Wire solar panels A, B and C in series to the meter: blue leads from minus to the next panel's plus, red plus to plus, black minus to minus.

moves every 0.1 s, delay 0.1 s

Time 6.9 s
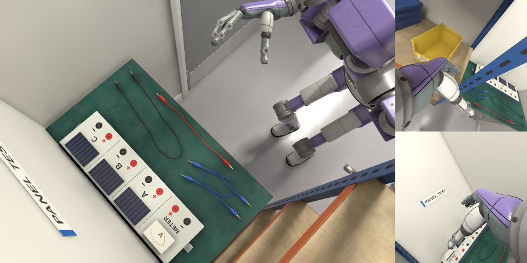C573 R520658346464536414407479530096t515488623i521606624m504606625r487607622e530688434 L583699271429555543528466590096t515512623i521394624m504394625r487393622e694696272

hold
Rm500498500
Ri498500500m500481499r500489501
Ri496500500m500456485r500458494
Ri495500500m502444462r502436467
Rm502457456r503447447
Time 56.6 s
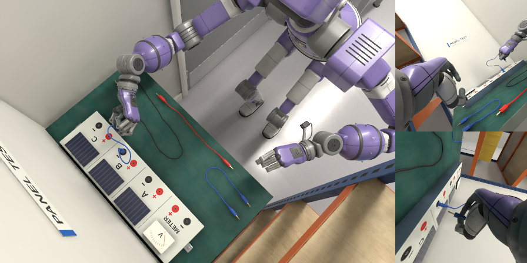C573 R425748327432539437566494425000t519535606i519556608m506545563r490544555e486759423 L542746298423558472554582519011t518471606i518434607m506457574r490460566e666749323

R473518496i503488492
R488522494t501516491i503485491
R496517496i503486491
R500510499t500512493i502489493m500501499
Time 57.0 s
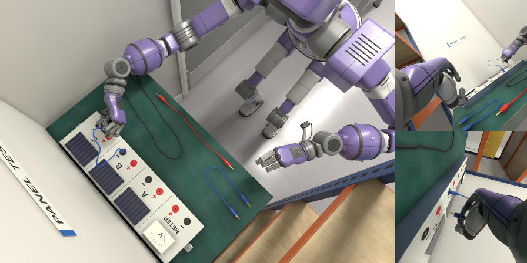C573 R415756326432539437566494425000t519535606i519555608m506545563r490544555e484754419 L542746298423558472554582519011t518471606i518434607m506457574r490460566e666749323

R500505500
hold
Rt503513493i497489493
hold
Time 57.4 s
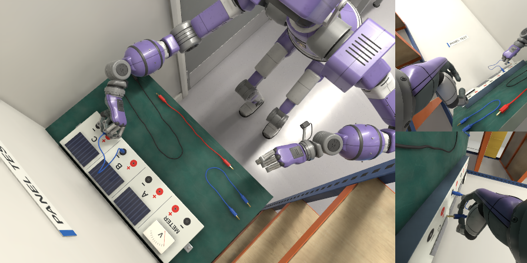C573 R415757326432539438566494425000t516535606i525554607m506546562r490544555e484755418 L542746298423558472554582519011t518471606i518434607m506457574r490460566e666749323

hold
hold
hold
hold
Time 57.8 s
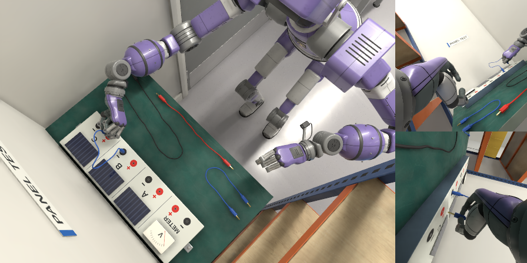C573 R415757326432539438566494425001t518535606i519555608m506546562r490544555e484755418 L542746298423558472554582519011t518471606i518434607m506457574r490460566e666749323

hold
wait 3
R500502500500500501500
R500504499500500502500
R500506499499500502500
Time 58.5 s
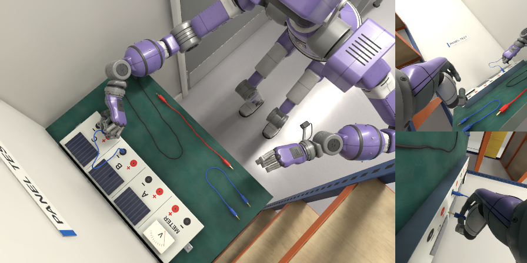C573 R415758326432539438566494425001t518535606i519555608m506546562r490544555e484755418 L542746298423558472554582519011t518471606i518434607m506457574r490460566e666749323

R500506500499500502500
R500506500
R500505500
R500505500
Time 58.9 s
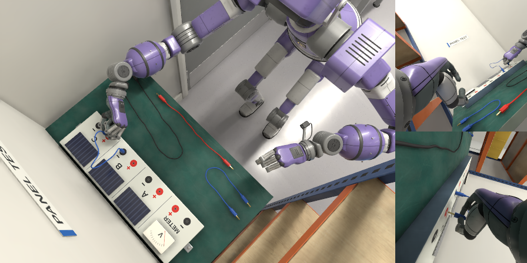C573 R415760326431536437566495425001t518535606i519555608m506546562r490544555e485757419 L542746298423558472554582519011t518471606i518434607m506457574r490460566e666749323

R501505501
R501505501
R501506500
R501507500t503514492m500499501
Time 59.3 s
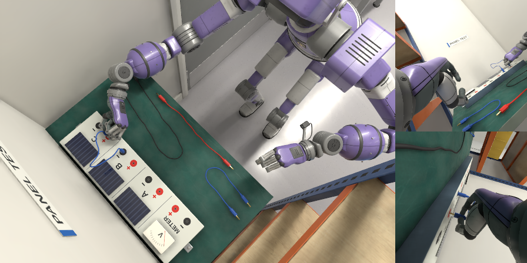C573 R415762326431536437566495425001t518535606i519555608m506546562r490544555e486758419 L542746298423558472554582519011t518471606i518434607m506457574r490460566e666749323

R501507500t503517491i502486491
R500506500t504519489i503483489
R500503500t504521487i504481487
Rt504523484i504479484
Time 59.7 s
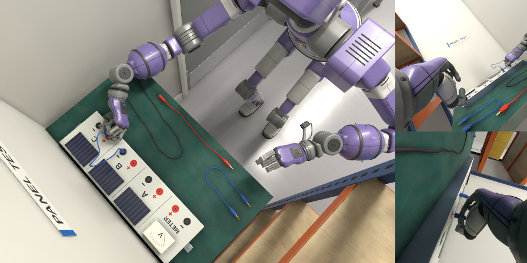C573 R415764326431536437566495425000t518535606i520556608m506545563r490544555e486758419 L542746298423558472554582519011t518471606i518434607m506457574r490460566e666749323

Rt505525482i505478482
hold
hold
R501505500
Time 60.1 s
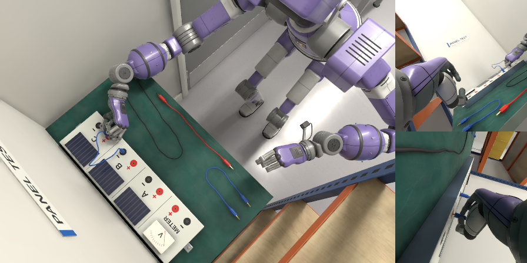C573 R415764326431536437566496425000t518535606i519556608m506545563r490544555e486758419 L542746298423558472554582519011t518471606i518434607m506457574r490460566e666749323

R501508500
R501511500
R500513500
R500515500
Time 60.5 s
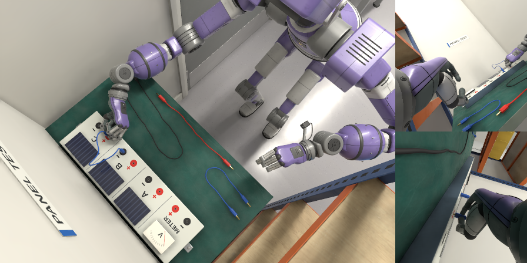C573 R415765326431535437566495425000t517536606i519556608m506545563r490544555e487759419 L542746298423557472554582519011t518471606i518434607m506457574r490460566e666749323

R500516501
R500513501
Rt504524483
hold
hold
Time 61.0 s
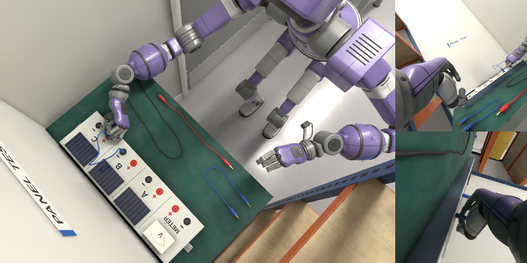C573 R415766326431535437566495425000t516536606i518556608m506545563r490544555e487759419 L542746298423557472554582519011t518471606i518434607m506457574r490460566e666749323

R500508500
R500503500
R500500500
R500497500
hold
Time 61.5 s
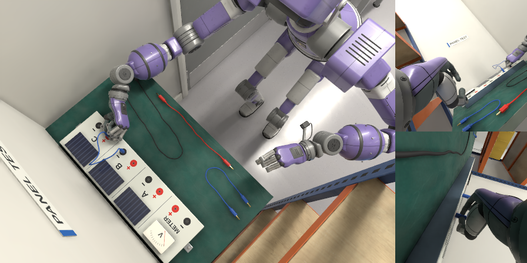C573 R415766326431536437566495425000t516536606i518556608m506545563r490544555e487759419 L542746298423558472554582519011t518471606i518434607m506457574r490460566e666749323

Rt504521486i505480485m500501499
Rt503520487i504481486
Rt503522485i505479484
Rt503518489i504482488 L501501500
Rt501507497i501493497 L507505500
R501498501t500499500i499500500 L515509501
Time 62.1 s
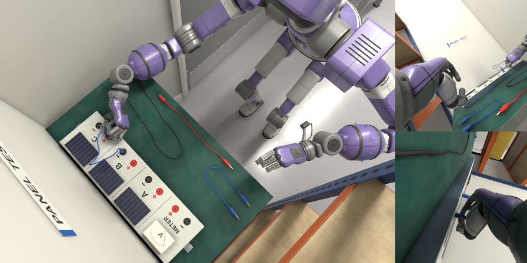C573 R415766326431536437566496425000t517536606i519556608m506546562r490544555e487759419 L542746298423558472554582519011t518471606i518434607m506457574r490460566e666749323

R507495507t500499500i500501500 L524514501
R514490513500501498500t500498499i500502499 L530519501
R521483519500503495500t500497499i500502499 L533523502
R527477521500505491500t500493501i499508500m500499505r500498504 L535526502
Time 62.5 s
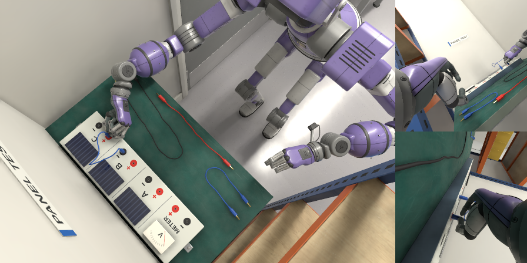C573 R418763329431537438565495424002t517534606i518557609m506546562r490544555e487761423 L552752298423557472554582519011t518471606i518434607m506457574r490460566e674749334

R530477513499508487500t500495501m500499506r500497506 L534528501500501500500
R532481502499509484500i499506499m500498508r500498507 L531528500
R533488490499509483500m500499507r500499506 L525524500
R533493483499510483500r500499505e514510481 L519518500
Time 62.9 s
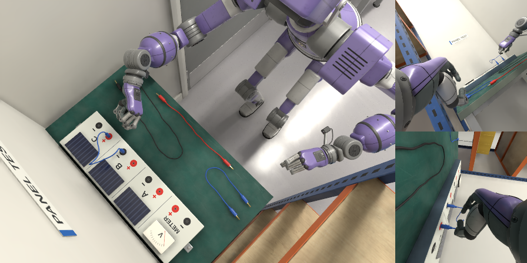C573 R431754335432548445555483418011t517528607i517565608m506544568r490541561e490766430 L566764299423557473554582518011t518471606i518434607m506457574r490460566e681749350

R534495481498510484500m500500504e517510475 L511511500
R534495481498510484500 L506506500
R533496481499510484500i500499500 L502503500
R533495480499509483500e512502476
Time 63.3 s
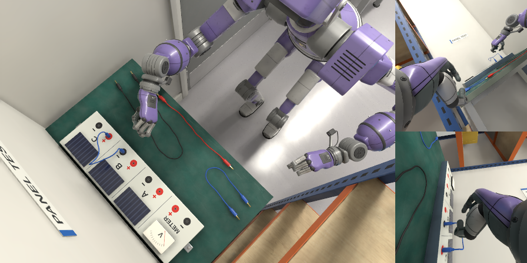C573 R445752327438563453536470412011t517528607i517566607m506543574r490540566e496770421 L572769299423557473554582518011t518471606i518434607m506457574r490460566e682749355

R534495481499509483500e506498482
R533495482499510484500e502495486
R532495482499510484500e500493486
R533496481498509484500e500492485
